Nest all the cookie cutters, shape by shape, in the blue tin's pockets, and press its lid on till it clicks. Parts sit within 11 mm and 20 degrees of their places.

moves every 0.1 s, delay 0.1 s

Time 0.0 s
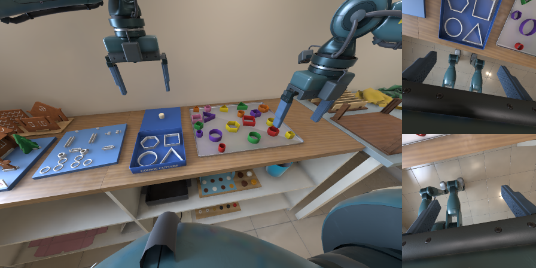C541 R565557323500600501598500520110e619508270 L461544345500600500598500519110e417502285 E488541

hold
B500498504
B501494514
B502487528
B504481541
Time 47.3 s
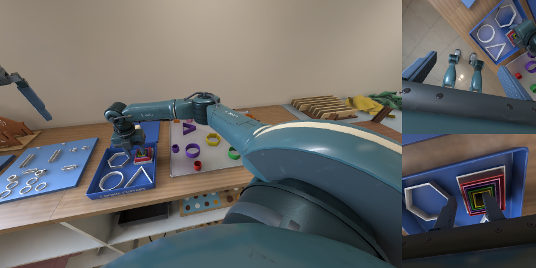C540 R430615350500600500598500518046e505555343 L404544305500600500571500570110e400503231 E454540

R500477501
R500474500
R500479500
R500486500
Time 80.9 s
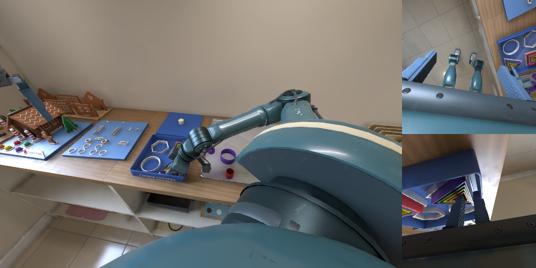C540 R469612329444582510483500401016e572552341 L404545305500600500571500570110e400503231 E454540

R502487500498500489500
R503491500498500484500
R504493500498500483500e473494511
R504492500498500483500e473491511
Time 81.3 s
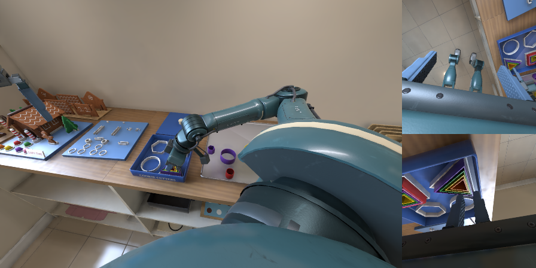C540 R470606329459591507483500401016e563550345 L404545305500600500571500570110e400503231 E454540

R504492500498500482500
R504491500497500482500
R504491500497500483500
R504492499498500485500
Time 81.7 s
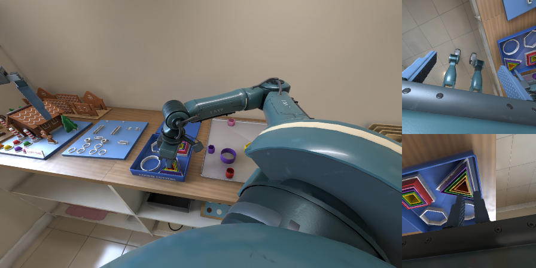C540 R472602329485599502483499402016e551546349 L404544305500600500571500570110e400502231 E454540

R503494499499500488500
R502497500499500493500
R501499501500500497500
hold
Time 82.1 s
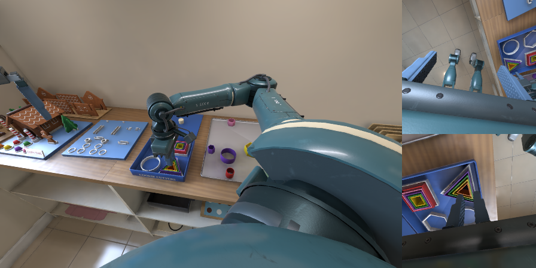C540 R473599329500600500483500402016e545545350 L404544305500600500571500570110e400503231 E454540

R500500500
hold
R503500502500498500521
R509501507500495500500
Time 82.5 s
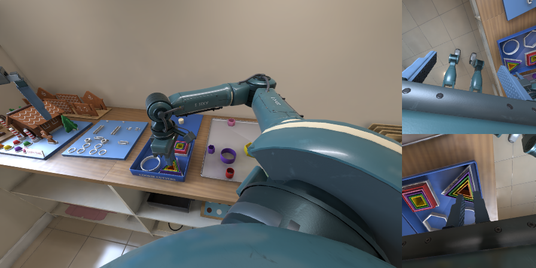C540 R474599329500600500484500401021e546545350 L404544305500600500571500570110e400503231 E454540

R516502513500490500500
R523502519500486501500
R527502522500484501500
R529503523500483500500
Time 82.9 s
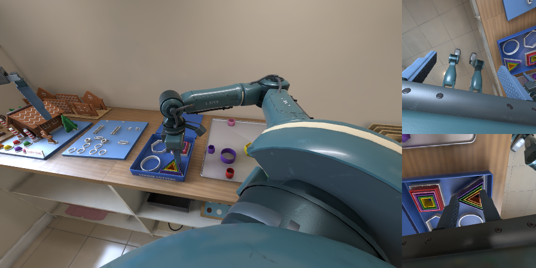C540 R483600336499600500503500400037e558545347 L404544305500600500571500570110e400503231 E454540

R529503523500483499500
R529503523500483500500
R528503523500483500500
R528503523500483500500
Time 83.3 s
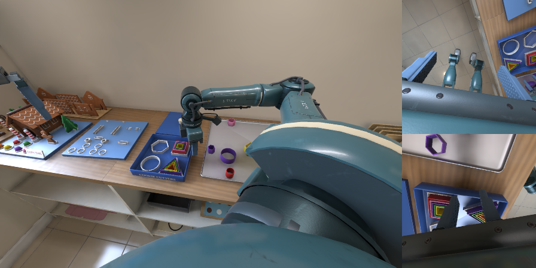C540 R496601346499600500529500404037e571545342 L404544305500600500571500570110e400503231 E454540

R529503523500482500500
R529503523500482500500
R525506520500483500500
R520511516500484500500
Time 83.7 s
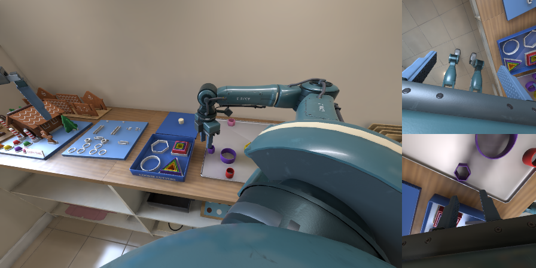C540 R509603356499600499553500415037e581544336 L404544305500600500571500570110e400503231 E454540

R514515512501486499500
R508518506501489500500
R504514502500493500500
R501506501
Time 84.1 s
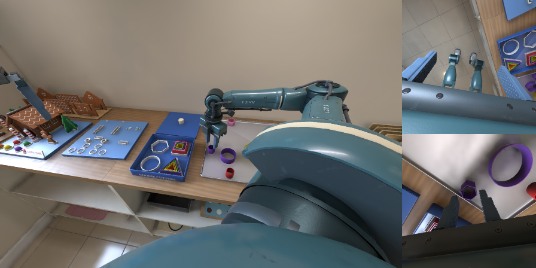C540 R513610359500600500566500425037e583545334 L404544305500600500571500570110e400503231 E454540

hold
hold
hold
R500507500
R499514500
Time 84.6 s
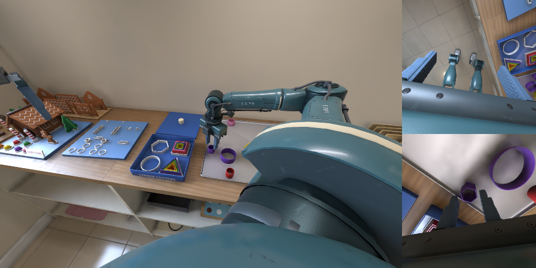C540 R513610359500600500567500425037e583545334 L404544305500600500571500570110e400503231 E454540

R499514500500501500500
R500510500500501500489
R501506500
hold
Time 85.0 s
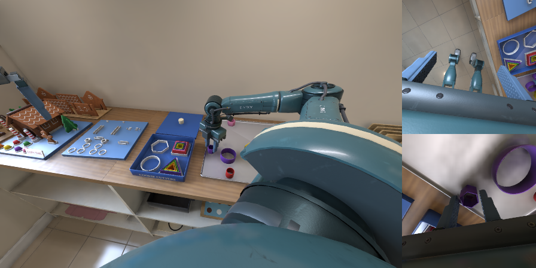C540 R513616359500600500566500425033e582546335 L404544305500600500571500570110e400503231 E454540

hold
hold
R500501500500500500496
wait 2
R500489500
R502476501
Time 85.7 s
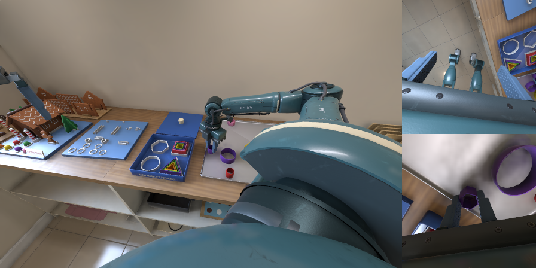C540 R513614359500600500566500425029e583545335 L404544305500600500571500570110e400503231 E454540

R515471505
R530473509
R543482512
R550492514
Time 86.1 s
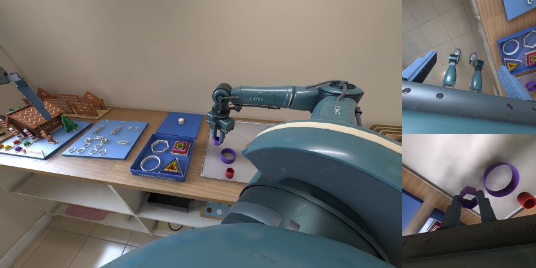C540 R525603362499600500566500425029e591543327 L404544305500600500571500570110e400503231 E454540

R552499515e525497473
R551500516e521499475
R552500515500499499500e518498476
R552501515e515497478
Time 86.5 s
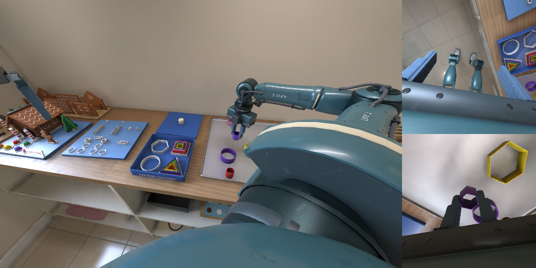C540 R548603368500600500567500425029e601542315 L404544305500600500571500570110e400503231 E454540

R551504515e513499480
R550507514e509500485
R538509511
R526509507
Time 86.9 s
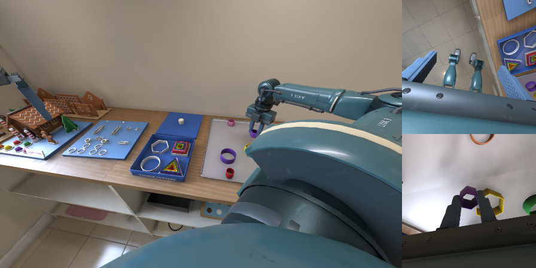C540 R569606374499600500567500426029e604541309 L404544305500600500571500570110e400503231 E454540

R513506503
hold
hold
hold
hold
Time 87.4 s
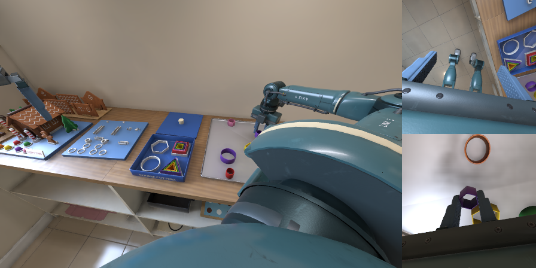C540 R572608374500600500567500426029e605541308 L404544305500600500571500570110e400503231 E454540

hold
R499500501
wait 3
R500502499
R500505499
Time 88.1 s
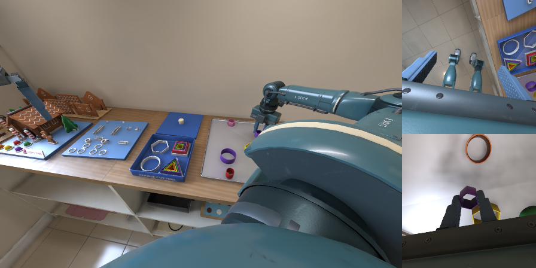C540 R572608375500600500567500426029e605541308 L404544305500600500571500570110e400503231 E454540

R500512500
R500519500
R500520500
R501516500
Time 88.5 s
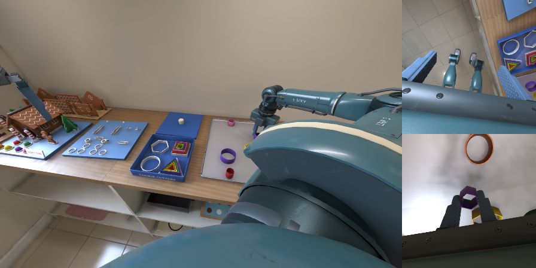C540 R572614374500600500567500426029e604541310 L404544305500600500571500570110e400503231 E454540

R500508500
hold
R500502500
hold
R500502500500499500510
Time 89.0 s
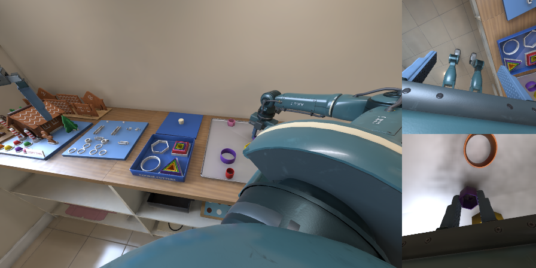C540 R572617375500600500567500426029e604541310 L404544305500600501571500570110e400503231 E454540

R500502500500499500508
hold
hold
R499498500
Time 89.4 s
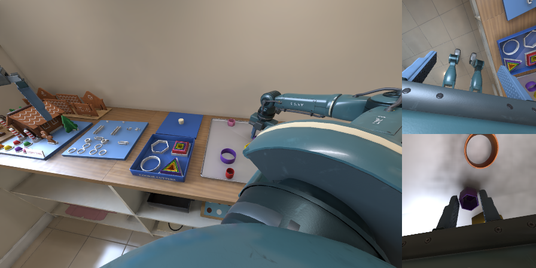C540 R572617375500600500567500426037e604541310 L404544305500600500571500570110e400503231 E454540

R499490500
R498482503
R490479516500501500500
R480482529500502500509
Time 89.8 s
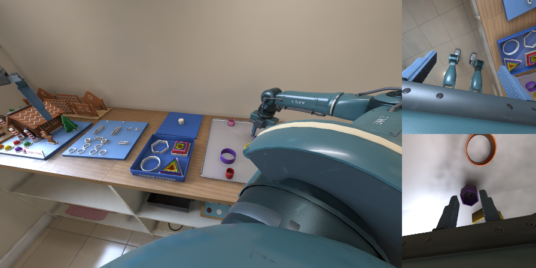C540 R572612376500600500567500426037e603541312 L404544305500600501571500570110e400503231 E454540

R474489536500502500500
R472495539500503500500
R472499540500503500500
R473501540501502500500
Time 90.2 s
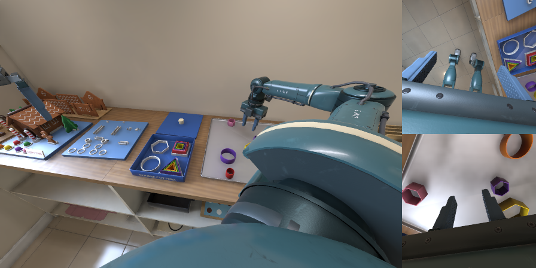C540 R560607392500600499564500423046e590543328 L404544305500600500571500570110e400503231 E454540

R474503538501502499500
R476506536501502499500
R480508529501502500500e466503522
R487507519e476500514
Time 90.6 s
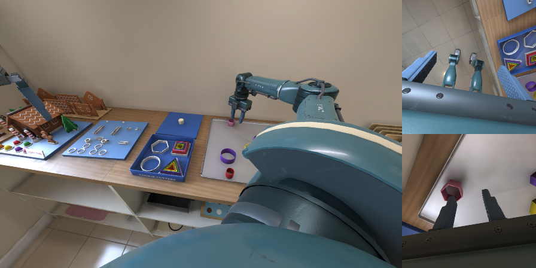C540 R549610410500600499561500421046e574546340 L404544305500600500571500570110e400503230 E454540

R494503510
hold
hold
hold
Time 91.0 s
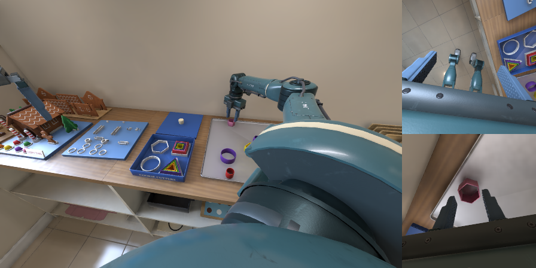C540 R547610412500600500561500421046e571546342 L404544305500600500571500570110e400503231 E454540

hold
hold
R501501500
hold
hold
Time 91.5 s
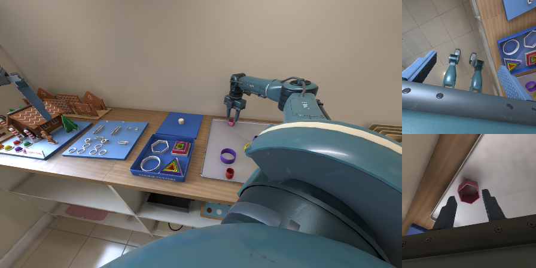C540 R547611412500600500561500421046e571546342 L404544305500600500571500570110e400503231 E454540

hold
R501507500500501500500
R501513501
R500513501
R500510500500501500489
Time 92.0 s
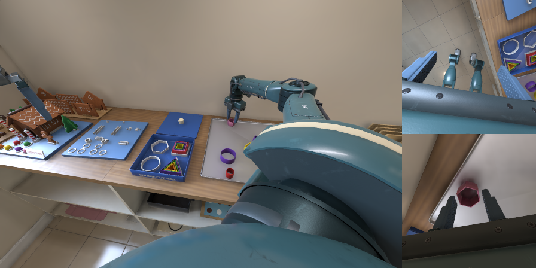C540 R547614413500600500561500420046e570547342 L404544305500600500571500570110e400503231 E454540

R500506499
R500502500500500500500
R500501500
hold
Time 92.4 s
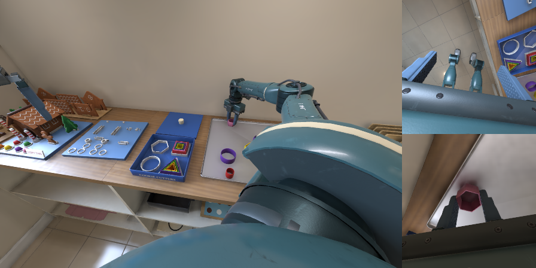C540 R547616413500600500560500420038e570547342 L404544305500600500571500570110e400503231 E454540

R500501500500500500496
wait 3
R500490500
R501479498
R508472489500499500500
R516473478
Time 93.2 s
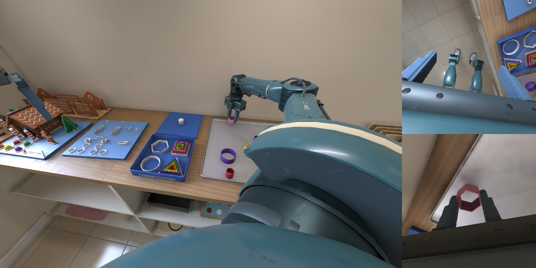C540 R549609410500600500561500421038e574545340 L404544305500600500571500570110e400503231 E454540

R523481468500498500500
R527491461499497500500
R529498458499497500500
R529501458499497501500
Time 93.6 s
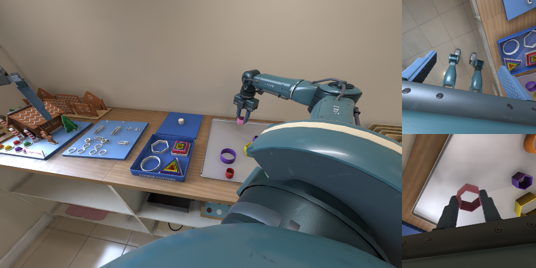C540 R560603394500600501564500423038e592543327 L404544305500600500571500570110e400503231 E454540

R528504458499497501500
R527506460499498500500e528499463
R521508469499498500500e520501470
R514508480e512501480
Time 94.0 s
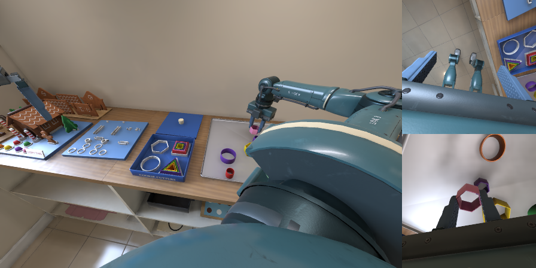C540 R571606378500600500566501425038e603542311 L404544305500600500571500570110e400503231 E454540

R507506490
R502502497
hold
hold
R500502500
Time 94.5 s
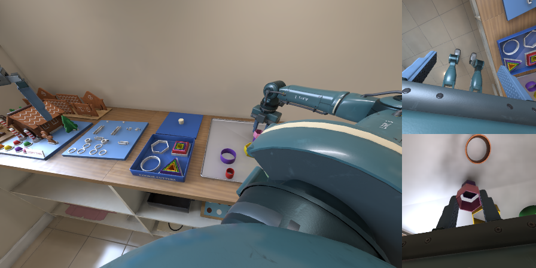C540 R572607375500600500567500425038e605542308 L404544305500600500571500570110e400503231 E454540

R500506499500499500500
R501514499
R501520500
R500519500
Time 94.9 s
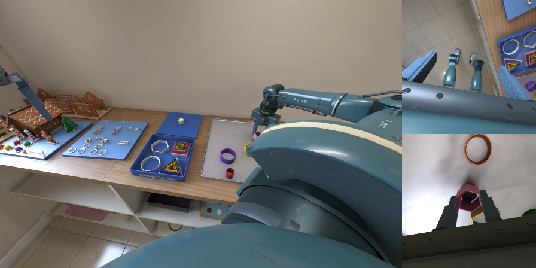C540 R573613374500600500567500426038e604542309 L404544305500600500571500570110e400503231 E454540

R500515500
R500508500
hold
R500502500
hold
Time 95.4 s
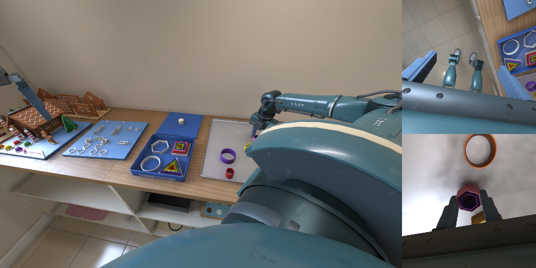C540 R573617375500600500567500426038e604542310 L404544305500600501571500570110e400503231 E454540

R500502500500500500510
R500502500500500500509
hold
hold
R500498500
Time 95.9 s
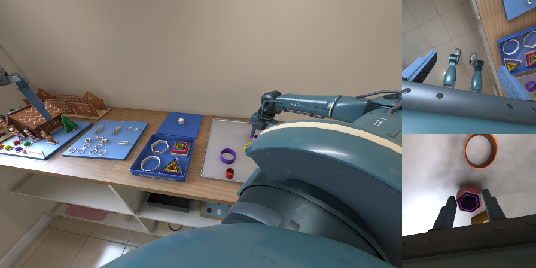C540 R573617375500600500567500426047e604542310 L404544305500600500571500570110e400503231 E454540

R500493500
R500486500
R500478500
R500473500
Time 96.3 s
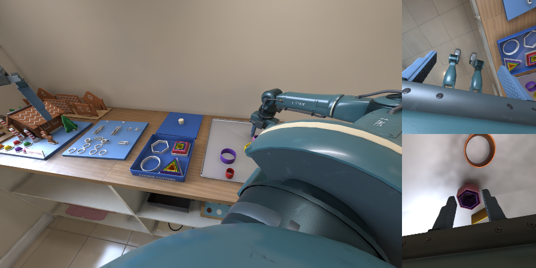C540 R573613375500600500567500426047e605542308 L404544305500600500571500570110e400503231 E454540

R500477500e502503497
R500484500
R500492501
hold
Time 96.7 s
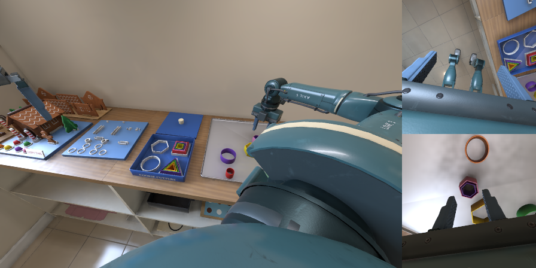C540 R573604374500600500567500426047e605542307 L404544305500600500571500570110e400503231 E454540

R499500500
hold
B499499499
B491496490
B478490475
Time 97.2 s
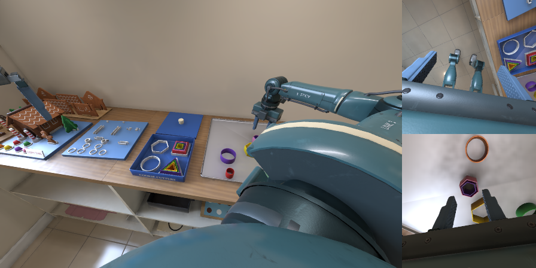C540 R573603374500600500567500426047e607542306 L404544305500600500571500570110e401503231 E454540

B464484460
B457481452
B458482453
B467486463
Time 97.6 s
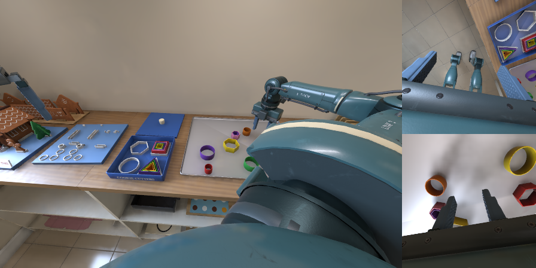C540 R572604374500600500567500426047e608542305 L404544305500600500571500570110e402503232 E454540

B482492478
hold
R498500501500500499500
hold
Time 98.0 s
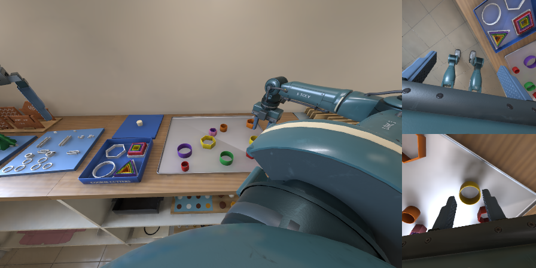C540 R572604375499600500567500426047e605542308 L404544305500600500571500570110e400503231 E454540

hold
hold
hold
hold
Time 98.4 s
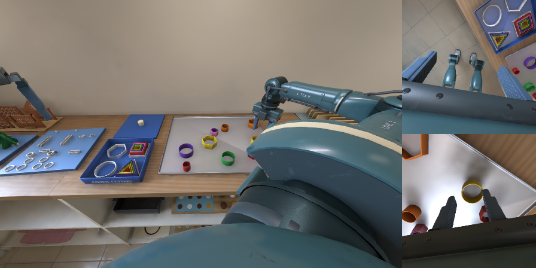C540 R573604375500600500567500426047e605542307 L404544305500600500571500570110e400503231 E454540

hold
R500500500
hold
R498500496500498500509
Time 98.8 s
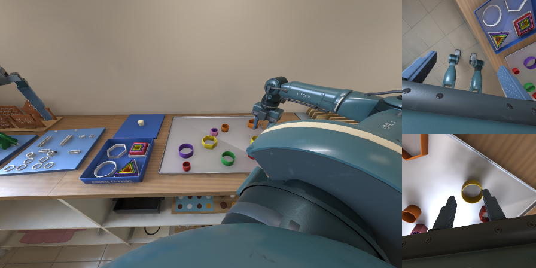C540 R573603375500600500567500426047e605542307 L404544305500600500571500570110e400503231 E454540

R495500489500494500500
R492500481500489500500
R488500474500485500500
R485500470500483500500
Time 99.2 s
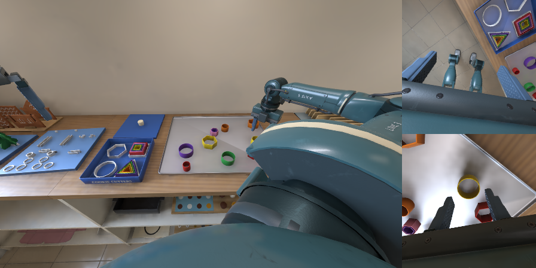C540 R570604369500600500576500435056e607541303 L404544305500600500571500570110e400503231 E454540

R485499468499482500500e507501484
R486503471499481501500
R489509476500481501500
R492514483500484500500
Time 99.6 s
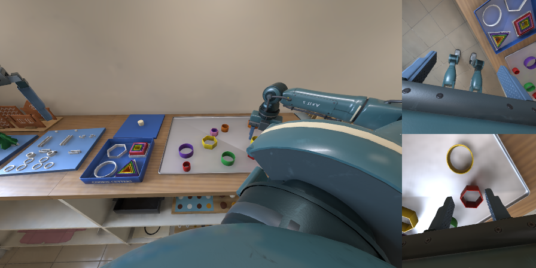C540 R563605356500600500591500459056e609541297 L404544305500600500571500570110e400503231 E454540

R496517491499488500500
R499514498499493500500
R500507500500497500500
hold
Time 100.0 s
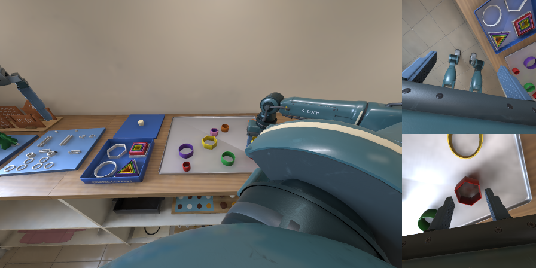C540 R562611352500600500596500473056e609541297 L404544305500600500571500570110e400503231 E454540

hold
hold
R499507500
R499513500
